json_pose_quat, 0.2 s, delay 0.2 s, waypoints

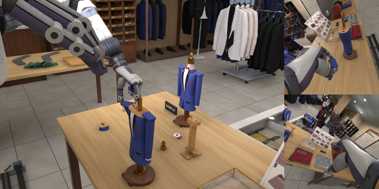R 449 -431 1367, 32 11 -94, 89 32 34, 96, tips 15 -12 123, 21 106 124, 4 106 125, -13 107 122, -28 104 102. L 509 167 1056, -8 -25 -96, -87 49 -6, 22, tips 16 -22 124, 16 -72 125, 7 -45 62, -11 -42 56, -22 -42 51. Camera 551 -670 1458, 1 92 -40, 100 -1 0
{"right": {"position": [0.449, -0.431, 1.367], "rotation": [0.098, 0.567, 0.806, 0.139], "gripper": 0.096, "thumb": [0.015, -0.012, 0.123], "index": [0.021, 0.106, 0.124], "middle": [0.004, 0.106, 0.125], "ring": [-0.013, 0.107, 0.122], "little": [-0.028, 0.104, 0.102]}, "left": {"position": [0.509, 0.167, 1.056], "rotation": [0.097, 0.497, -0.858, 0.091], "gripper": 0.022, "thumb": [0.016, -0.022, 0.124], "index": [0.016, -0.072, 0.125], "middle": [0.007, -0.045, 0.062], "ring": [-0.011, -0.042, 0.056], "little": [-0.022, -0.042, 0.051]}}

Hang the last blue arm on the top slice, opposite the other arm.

{"right": {"position": [0.449, -0.430, 1.367], "rotation": [0.098, 0.568, 0.805, 0.139]}, "left": {"position": [0.514, 0.152, 1.074], "rotation": [0.145, 0.457, -0.870, 0.116], "gripper": 0.006, "thumb": [0.017, -0.043, 0.119], "index": [0.018, -0.050, 0.119], "middle": [0.007, -0.044, 0.063], "ring": [-0.010, -0.042, 0.056], "little": [-0.021, -0.041, 0.052]}}
